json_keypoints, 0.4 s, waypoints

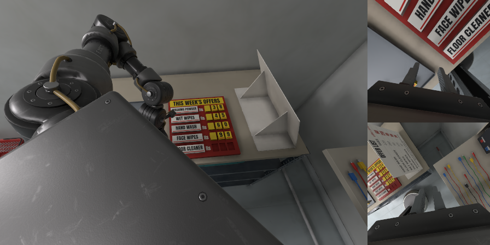R 624 -274 470, 23 19 -96, 47 -88 -6, 20. L 247 339 75, 0 0 -100, -26 -96 0, 47. Base. Head 44 58. Camera 100 49 720, 38 37 -85, 70 -72 0
{"right": {"points": [596.7, -295.9, 584.9, 614.8, -255.8, 471.4, 633.5, -291.2, 469.0]}, "left": {"points": [246.4, 338.7, 195.3, 238.0, 306.2, 75.3, 255.7, 371.0, 75.3]}, "base": [0.0, 0.0, 0.000], "head": [0.770, 1.007]}

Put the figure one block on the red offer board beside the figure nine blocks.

{"right": {"points": [596.3, -296.0, 585.0, 614.4, -255.9, 471.6, 633.2, -291.4, 469.2]}, "left": {"points": [152.0, 460.9, 195.6, 158.2, 427.8, 75.6, 146.2, 494.0, 75.6]}, "base": [0.1, 0.2, 0.000], "head": [0.767, 1.006]}
